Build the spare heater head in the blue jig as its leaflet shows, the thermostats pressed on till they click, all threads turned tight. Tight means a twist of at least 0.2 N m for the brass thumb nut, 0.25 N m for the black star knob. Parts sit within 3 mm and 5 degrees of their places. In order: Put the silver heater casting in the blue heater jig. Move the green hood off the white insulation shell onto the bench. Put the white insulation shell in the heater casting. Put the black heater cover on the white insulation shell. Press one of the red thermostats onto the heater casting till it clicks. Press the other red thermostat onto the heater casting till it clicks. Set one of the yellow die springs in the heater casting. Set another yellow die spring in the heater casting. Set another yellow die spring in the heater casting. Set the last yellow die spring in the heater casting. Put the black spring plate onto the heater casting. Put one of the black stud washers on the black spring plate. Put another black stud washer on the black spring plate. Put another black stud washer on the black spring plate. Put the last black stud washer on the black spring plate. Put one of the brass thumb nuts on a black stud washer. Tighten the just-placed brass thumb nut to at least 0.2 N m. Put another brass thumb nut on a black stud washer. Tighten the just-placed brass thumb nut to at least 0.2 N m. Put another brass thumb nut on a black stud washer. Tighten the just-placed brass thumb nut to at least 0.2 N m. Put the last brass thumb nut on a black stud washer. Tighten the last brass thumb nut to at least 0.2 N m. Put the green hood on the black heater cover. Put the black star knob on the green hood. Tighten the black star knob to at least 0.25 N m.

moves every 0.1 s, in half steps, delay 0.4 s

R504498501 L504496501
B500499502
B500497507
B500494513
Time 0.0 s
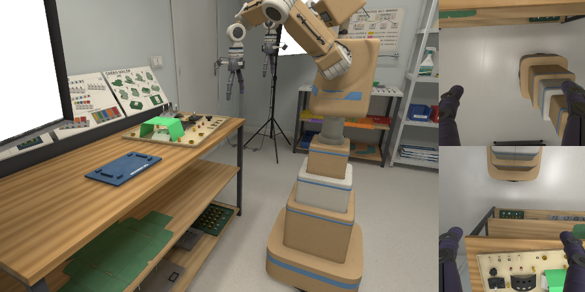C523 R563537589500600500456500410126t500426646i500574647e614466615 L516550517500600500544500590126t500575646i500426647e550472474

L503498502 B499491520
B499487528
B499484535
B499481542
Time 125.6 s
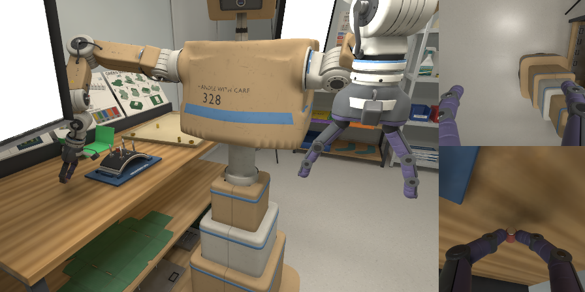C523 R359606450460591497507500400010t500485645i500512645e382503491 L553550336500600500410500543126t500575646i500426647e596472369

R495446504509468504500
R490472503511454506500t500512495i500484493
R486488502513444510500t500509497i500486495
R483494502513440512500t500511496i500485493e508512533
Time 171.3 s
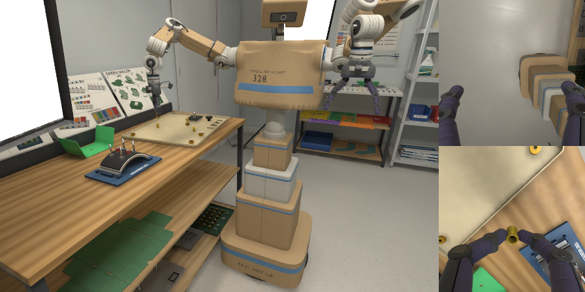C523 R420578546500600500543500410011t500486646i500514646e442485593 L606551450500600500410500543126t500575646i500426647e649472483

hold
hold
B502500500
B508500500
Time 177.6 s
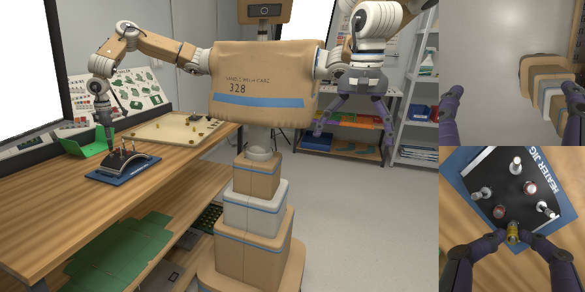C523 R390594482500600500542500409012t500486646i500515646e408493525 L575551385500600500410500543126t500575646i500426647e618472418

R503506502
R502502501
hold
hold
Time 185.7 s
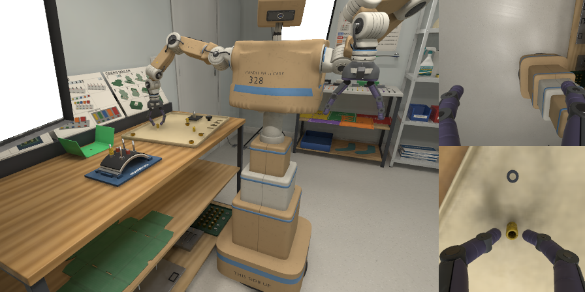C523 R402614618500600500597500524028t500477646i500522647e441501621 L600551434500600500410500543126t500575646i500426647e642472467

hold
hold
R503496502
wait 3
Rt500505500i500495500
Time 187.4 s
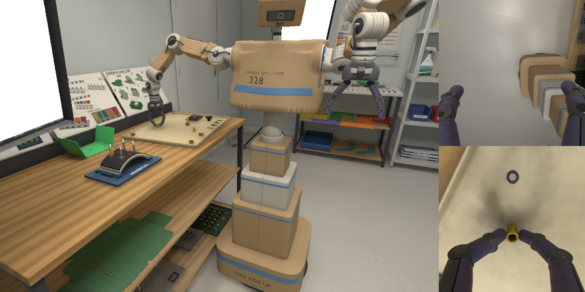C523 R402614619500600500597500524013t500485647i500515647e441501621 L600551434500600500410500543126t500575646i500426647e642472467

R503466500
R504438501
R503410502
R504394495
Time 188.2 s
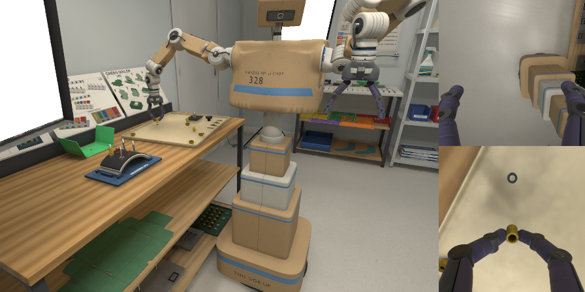C523 R402597618499600501597501524010t500487645i500514646e446489622 L600550434500600500410500543126t500575646i500426647e642472467

R524464398
R526482392
R525494389
R526496388498498499500
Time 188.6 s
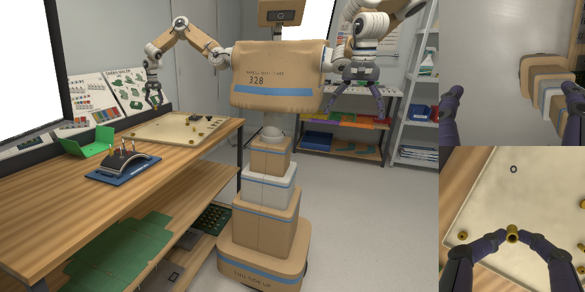C523 R405581608499600501597501524010t500487645i500513646e452479619 L600551434500600500410500543126t500575646i500426647e642472467

R528498386
R527498390
R527498390
R528496386
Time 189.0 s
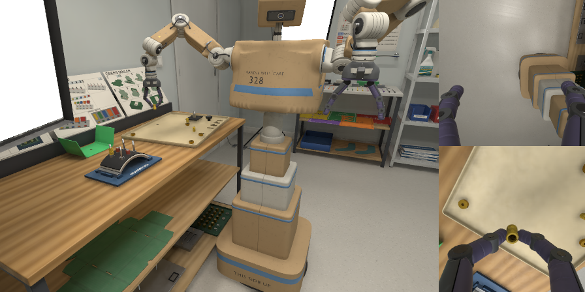C523 R410578582500600501597500524010t500487645i500513646e447479613 L599551434500600500410500543126t500575646i500426647e642472467

R526496388
R528496386
R526494388
R526494388
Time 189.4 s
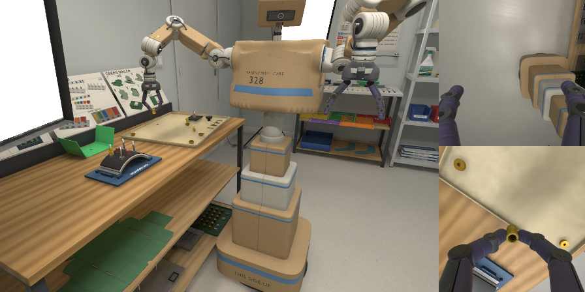C523 R414578562500600501597500524010t500487645i500513646e440482601 L600551434500600500410500543126t500575646i500426647e642472468

R526496392
R524496408
R518496429
R511494456
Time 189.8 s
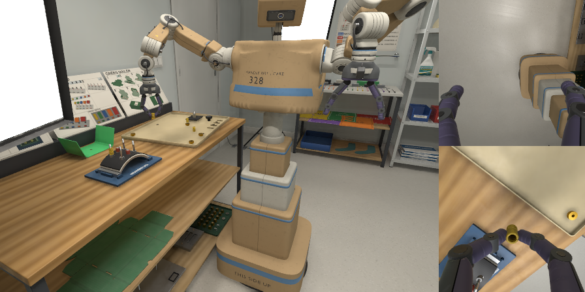C523 R420578536500600502597500524010t500487645i500513646e438480580 L600551434500600500410500543126t500575646i500426647e642472468

R506496482
R502496497
hold
hold
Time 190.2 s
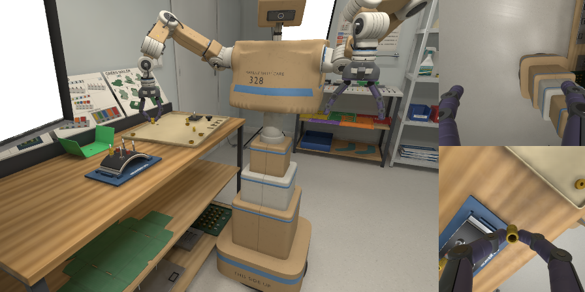C523 R423578521500600501597500524010t500487645i500513646e440480567 L600551434500600500410500543126t500575646i500426647e643472468

hold
hold
R500496503
hold
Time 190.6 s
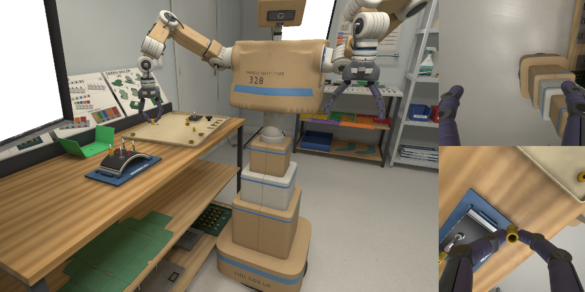C523 R424578520500600500597500524010t500487645i500513646e440480566 L600551434500600500410500543126t500575646i500426647e643472468

R500496503
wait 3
B503500500
B510500500
B518500500
B525500500
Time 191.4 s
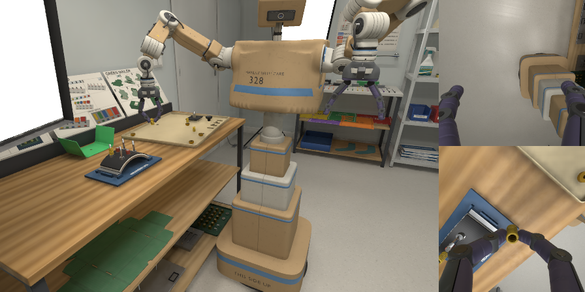C523 R423578520500600500597500524010t500487645i500513646e440480567 L600551434500600500410500543126t500575646i500426647e643472468

B531500500
B537500500
B540500500
B543500500
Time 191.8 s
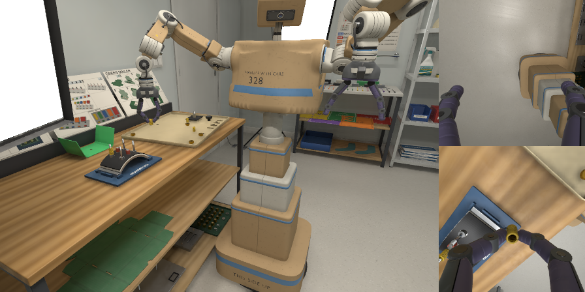C523 R421578515500600500597500524010t500487645i500513646e437480560 L598551429500600500410500543126t500575646i500426647e639472461

B544500499
B545500499
B542500500
B540500500
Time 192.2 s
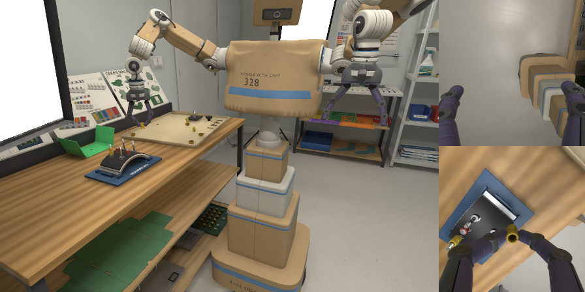C523 R414578499500600500597500524010t500487645i500513646e430480546 L590551413500600500410500543126t500575646i500426647e633472447

B535500500
B529500500
B523500500
B515500500
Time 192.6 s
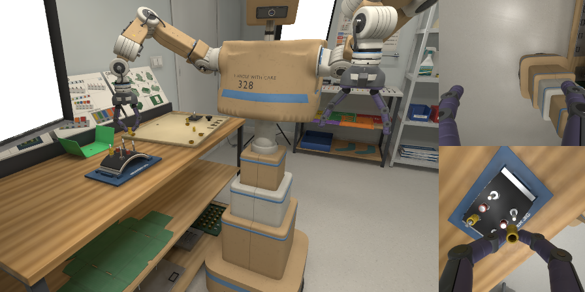C523 R407578485500600500597500524010t500487645i500513646e423480530 L583551399500600500410500543126t500575646i500426647e625472431

hold
hold
hold
hold
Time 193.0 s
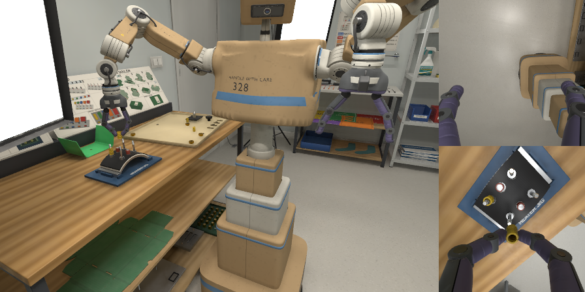C523 R402578474500600500597500524010t500487645i500513646e418480522 L578551388500600500410500543126t500575646i500426647e621472422

hold
hold
hold
hold
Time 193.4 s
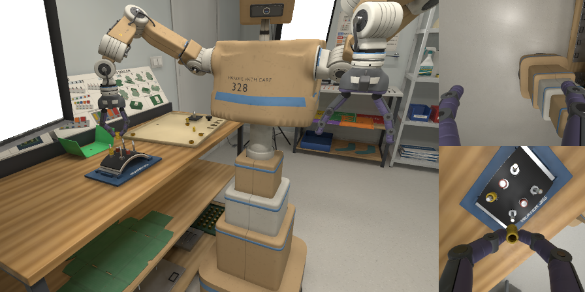C523 R402578475500600500597500524010t500487645i500513646e418480521 L578550388500600500410500543126t500575646i500426647e621472422

R502508504
R504522505
R504526505
R504520505
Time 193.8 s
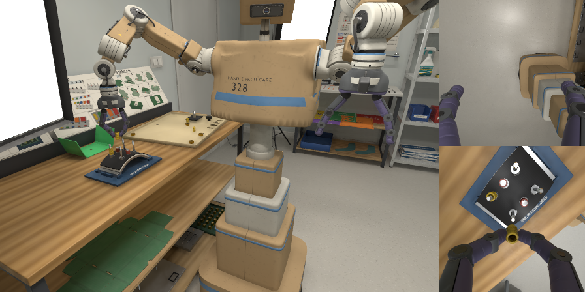C523 R402578474500600500597500524010t500487645i500513646e418480521 L578551388500600500410500543126t500575646i500426647e621472422

R504512505
hold
hold
hold
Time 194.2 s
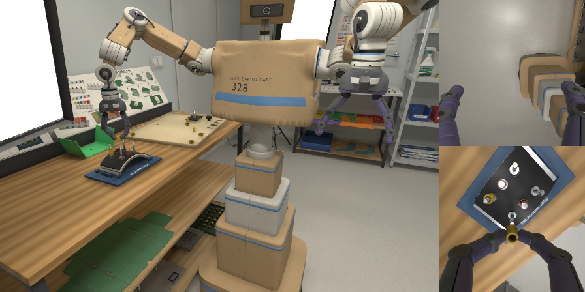C523 R402583475500600501597500524010t500487645i500513646e417482521 L578551388500600500410500543126t500575646i500426647e621472422

hold
hold
R502496501
R503496500
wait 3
R500498503
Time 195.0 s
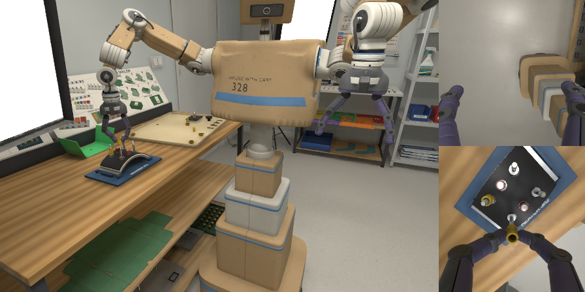C523 R402584475500600500597500524010t500487645i500513646e417483521 L578551388500600500410500543126t500575646i500426647e621472422

R500498503498502499500
R500502503
R500506503
R502506501
R502504501
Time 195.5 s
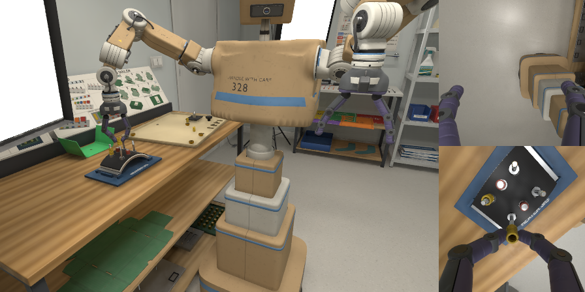C523 R402584475500600500597500524010t500487645i500513646e416483521 L578551388500600500410500543126t500575646i500426647e621472422

R503504502
R503504502
R502504501
R502506501
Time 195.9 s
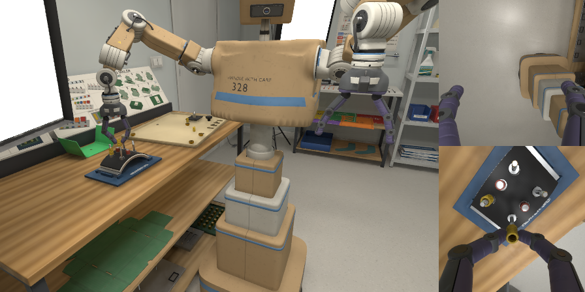C523 R402586475501600500597500523010t500487645i500513646e416484520 L578551388500600500410500543126t500575646i500426647e621472422

R502508501
R502508501
R502508501
R503508502
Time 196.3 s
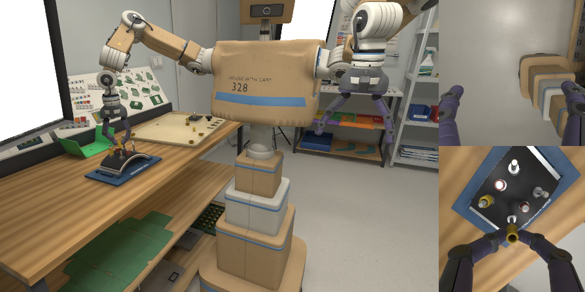C523 R402587475501600500597499523010t500487645i500513646e416485520 L578551388500600500410500543126t500575646i500426647e621472422

R503508502
R502510504
R500510503
R502508501
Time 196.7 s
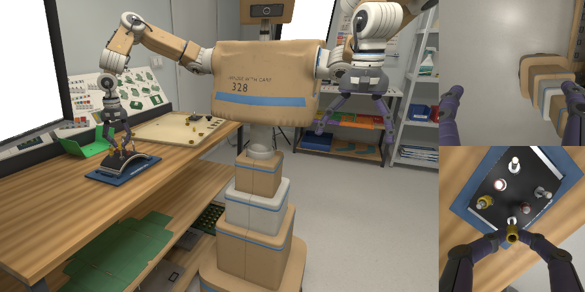C523 R402590475501600500597500523010t500487645i500513646e415486519 L578551388500600500410500543126t500575646i500426647e621472422

R502508501
R502508501
R502510501
R502508501
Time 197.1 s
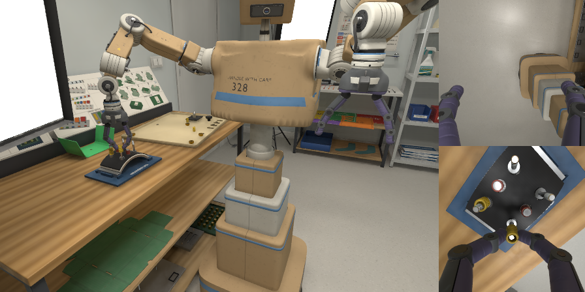C523 R402592475501600500597499523010t500487645i500513646e415488519 L578551388500600500410500543126t500575646i500426647e621472422

R502508501
R503508502
R503508502
R502506501
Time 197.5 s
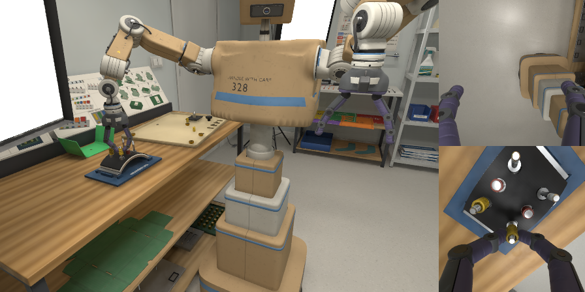C523 R402595475501600500597499523010t500487645i500513646e414489518 L578551388500600500410500543126t500575646i500426647e621472422

R502502501
hold
hold
Rt500509497i500485494
